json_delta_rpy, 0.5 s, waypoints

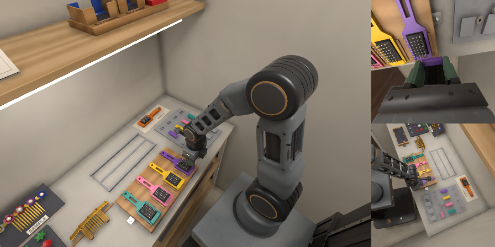R 357 -9 91, 1 0 -100, 16 -99 1, 42. Base. Camera 89 321 759, 47 -49 -73, -71 -70 1

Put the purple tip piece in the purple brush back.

{"arm": {"position": {"x": -17.6, "y": 25.1, "z": -26.4}, "rotation": {"roll": 0.5, "pitch": 0.2, "yaw": 0.5}, "grip": 0.35}}
